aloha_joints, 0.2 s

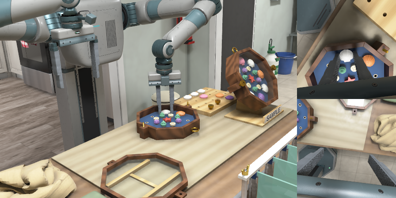R joints 112 69 -93 122 -74 100 -126, 462 -380 266, 0 0 -100, 0 -100 0, 128. L joints 100 12 -116 110 -89 64 51, 496 -3 41, 0 1 -100, 70 71 1, 37. Torso joints 653. Base. Camera 1359 -963 566, -66 66 -34, 72 69 -5
[1.741, 0.214, -2.028, 1.924, -1.558, 1.125, 0.894, 0.29, 1.952, 1.202, -1.626, 2.124, -1.294, 1.753, -2.198, 1.00, 0.653, 0.000, 0.000, 0.000]

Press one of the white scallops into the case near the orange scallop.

[1.743, 0.222, -2.024, 1.936, -1.562, 1.122, 0.900, 0.41, 1.956, 1.202, -1.623, 2.125, -1.290, 1.757, -2.196, 1.00, 0.652, 0.000, 0.000, 0.000]
